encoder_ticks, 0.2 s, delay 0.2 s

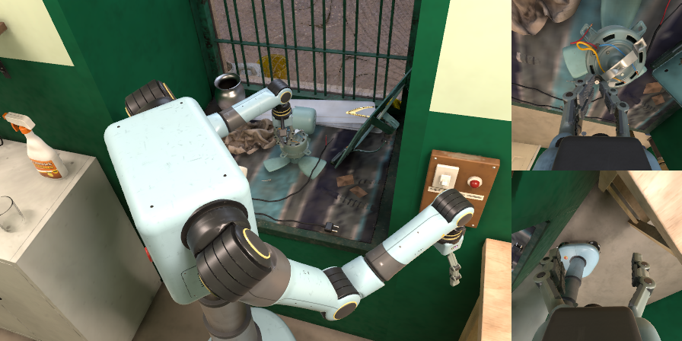R joints 30 0 86 0 -115 0, 516 -241 248, 0 0 -100, 0 -100 0, 104. L joints 15 29 78 28 -93 56, 443 457 137, 0 0 -100, 89 -46 0, 10. Torso joints 553. Camera -50 -677 1342, 21 65 -73, 90 -43 -12
2386,2048,3028,2047,738,2048,104,2219,2381,2931,2372,986,2689,10,553

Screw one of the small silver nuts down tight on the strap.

2386,2048,3027,2047,738,2048,104,2208,2389,2941,2376,991,2298,9,552
